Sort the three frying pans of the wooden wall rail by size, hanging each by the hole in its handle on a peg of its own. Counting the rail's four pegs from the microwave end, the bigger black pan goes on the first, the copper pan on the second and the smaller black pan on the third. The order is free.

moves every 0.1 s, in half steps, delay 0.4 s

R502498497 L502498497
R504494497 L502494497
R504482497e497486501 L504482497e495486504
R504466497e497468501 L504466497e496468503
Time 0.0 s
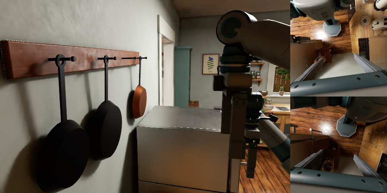C511 R600607428500600500474500404128e634563502 L552551364500600500473500404128e607526313

R502448497e497452498 L504448497e495452504
R502436497e497446498 L505436496e500448516
R502434497e497446496 L503436495e503448520
R501440498e497448498 L502442497e499450513
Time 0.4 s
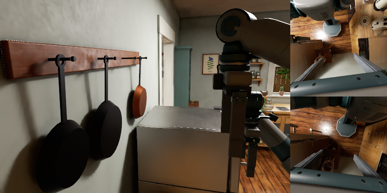C511 R600606428501600500474500404128e634563502 L552549364500600500473500404128e606526314

R503446499e497450501 L503446499e498450508
R501448498e497450501 L501448498e493450501
R502448497e497450501 L502448497e490450497
R502448497e497450501 L502450497e489452496
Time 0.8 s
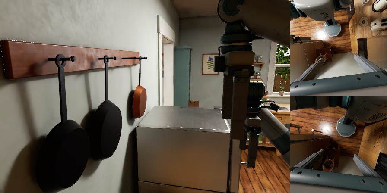C511 R600597428501600500474500404128e634553502 L552540363500600500473500404128e607516315

R502454497e496452503 L505456496e489452491
R504468497e496464503 L505468496e493460492
Le495476493
L502494497
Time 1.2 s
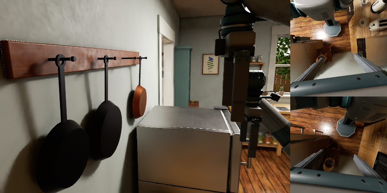C511 R600586428501600500473500404128e634544502 L552530364500600500473500404128e607507315

hold
hold
R498496495493506501460 L498506483e489506482
R495494488485514503460 L496514463e481508457
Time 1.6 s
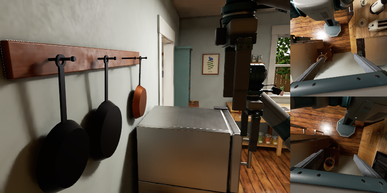C511 R601581428501600500474500404128e634537502 L552525363500600500473500404128e607500313

R486490480473524508460 L490526437e470514423
R475486475463532509460 L483534419e461522402
R460480468455538511463 L480540406e449534386
R449474464450542511500 L477544402e441548384
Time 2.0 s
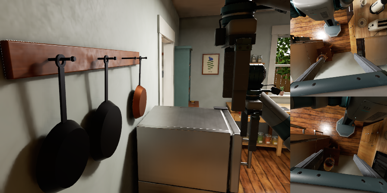C511 R600581428500600498472498404111e634537502 L552525363500600500473500404128e607500313

R439470461447544512500 L478546400e446552389
R430466461447544512500 L478546400e464548401
R424460459447544512500 L478544400
R421456457447544512500 L480544401e473550414
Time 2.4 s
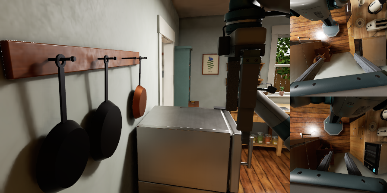C511 R595579424493597476454475414051e638542508 L549532349500600500473500404128e601503296

R414452456446546513500 L482544402
R408452455446546513500 L479544403
R401450456446546513500e499510506 L478544405
R397446455446544513500e494500499 L479540410
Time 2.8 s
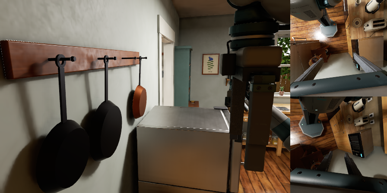C511 R582573417477584452437449441051e642548514 L544540332500600500473500404128e595511277

R394444456446544513500e488488489 L486534428
R394442456446544513500e482476479 L491524447
R399446459452542512500e482464471 L498512471
R408450464456538512500e486446460
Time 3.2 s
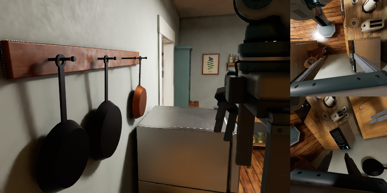C511 R568566411458567438430433475051e643552516 L540547317500600500473500404128e592520262

R417454467460532510500e490432448
R423456470465530510500e485434446
R427460470467528509500e461464455
R427460470467528509500e428502464 L503498499
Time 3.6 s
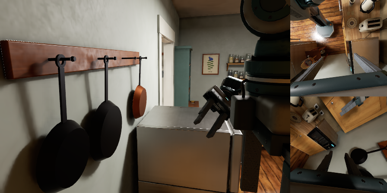C511 R546556403435541436434427520051e641548513 L537552306500600500473500404128e592525254

R409452467462534511500e388536462
R387440464455540511500e359552445
R371434459447544512500e345556421
R365430458444546514500e346550399
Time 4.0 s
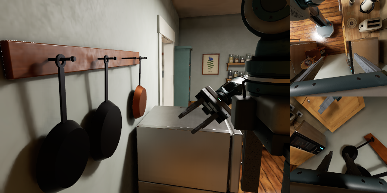C511 R532549397422524442444431546051e638538505 L538552306500600500473500404128e592525254

R366430457446546515500e354542376 L505498498
R369428456446546515500e365536357
R371430457448546514500e381530341
R371434457449546513500e395528324
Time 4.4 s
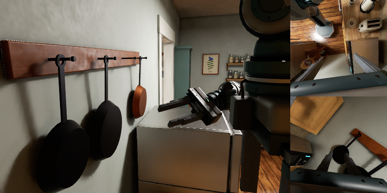C511 R511540391410506457461445574051e617543496 L537552307500600500473500404128e592525255

R375440461452542512500e414520314
R384448465455540511500e443500307
R407458473465532510500e472484330
R436464480474524509500e490480359
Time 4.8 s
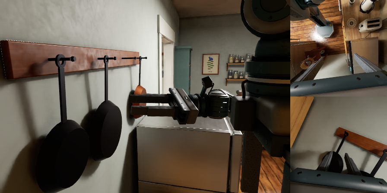C511 R487528383402490484488470595051e594549473 L538552306500600500473500404128e592525254

R468474491485514506500e497488411
R491486500492508502500
hold
hold
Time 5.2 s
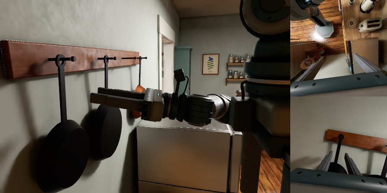C511 R466520377402484509510495599051e583549441 L537553306500600500473500404128e592525254

hold
hold
hold
R507496499
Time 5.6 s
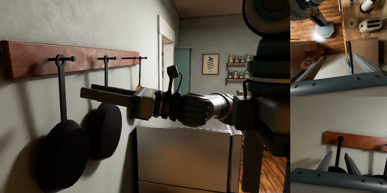C511 R464517376403483515515500599051e583547431 L538552306500600500473500404128e592525254

R511494501 L508496502
hold
L507496504
hold
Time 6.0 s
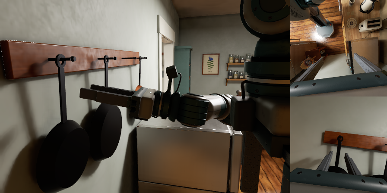C511 R463518376403483515515500599051e583547430 L537553306500600500473500404128e592525254

hold
hold
R484502500e498502478
R463506500e499502458
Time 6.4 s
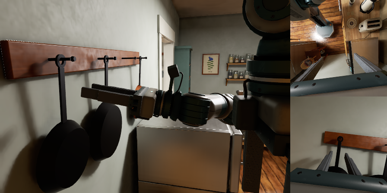C511 R464517376403483515515500599051e583547430 L538552306500600500473500404128e592525254

R442508502e499504437
R434508504e493518427
R432504510e488532424
R439502514
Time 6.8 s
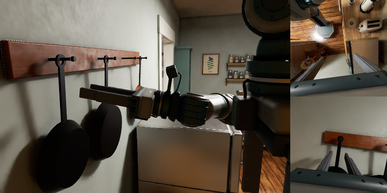C511 R462518376403483515515500599051e583547430 L538552306500600500473500404128e592525254

R449500517
R461498517
R479496513
hold
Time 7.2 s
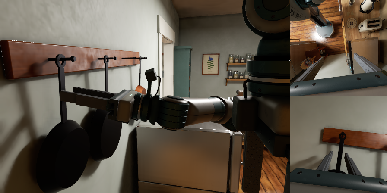C511 R450519376403483515515500599051e582548419 L538552306500600500473500404128e592525254

hold
R507498504
hold
R507500504
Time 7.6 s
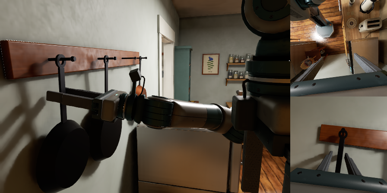C511 R442519378403483515515500599051e580554408 L538552306500600500473500404128e592525254

R508500502500500500460
R508500502500500500460
R509498505500500500461
R509498500
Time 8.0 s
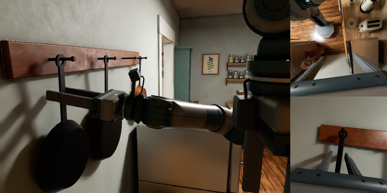C511 R442519378403483515515500599051e580555407 L538552306500600500473500404128e592525254

hold
R509494500
R509488500
R514488499
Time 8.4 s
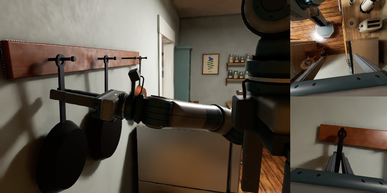C511 R442519379403483515515500599020e580555407 L538552306500600500473500404128e592525254

R523488499
R531490499
R531492499
hold
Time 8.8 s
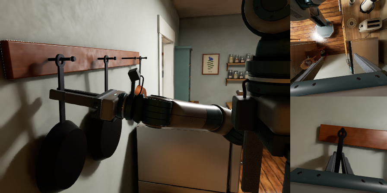C511 R441519378403483515515500599020e580555407 L538552306500600500473500404128e592525254

R514494503
L504498500
R507494504
hold
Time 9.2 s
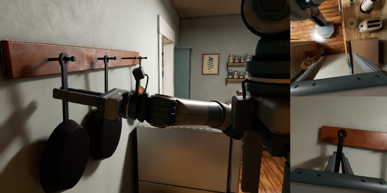C511 R445518377402483515515500599020e581552411 L538552306500600500473500404128e592525254

R509492505
hold
R514492503
R520494502501500503500
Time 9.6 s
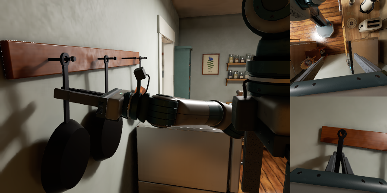C511 R445518377403483515515500599020e581552412 L538552306500600500473500404128e592525254

R528494500
R531496497
R534494496
R534494496
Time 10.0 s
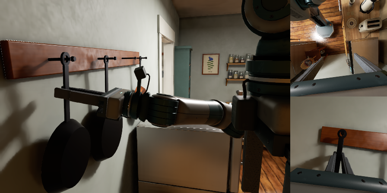C511 R445518377403483515515500599020e581551412 L538552306500600500473500404128e592525254

R539494492
R550494489
R559494492
R570494503
